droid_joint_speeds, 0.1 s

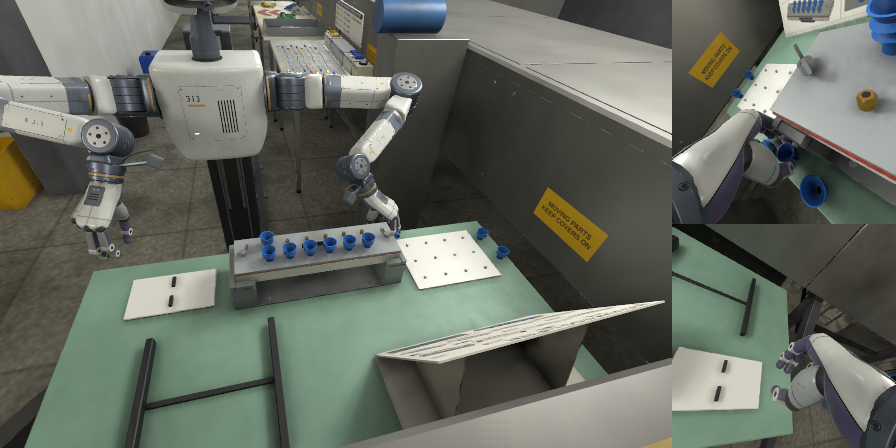R joints 114 52 -111 129 64 -85 101, 486 -208 165, -1 1 -100, 92 -38 -1, 26, tips 15 27 125, 24 67 125, 6 68 125, -10 40 66, -21 39 60. L joints 104 81 -127 128 42 -86 117, 418 429 32, 0 0 -100, -49 -87 0, 20, tips 16 -30 123, 24 -66 125, 6 -66 125, -10 -40 63, -21 -39 57. Torso joints 632. Base. Camera 1085 97 690, -73 21 -65, 24 97 5

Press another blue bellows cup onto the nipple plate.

[0.00, 0.00, 0.00, 0.00, 0.00, 0.00, 0.00, 0.73, 0.000, 0.000, 0.000, 0.000, 0.000, 0.000, 0.000, 0.000, 0.000, 0.000, 0.000, 0.000, 0.000, 0.000, 0.000, 0.07, 0.05, 0.07, 0.05, 0.08, -0.08, -0.09, 0.97, 0.000, 0.000, 0.000, 0.000, 0.012, -0.006, 0.000, 0.000, 0.000, 0.000, 0.001, -0.010, 0.000, 0.000, 0.000, 0.000, 0.000, 0.000, 0.00]
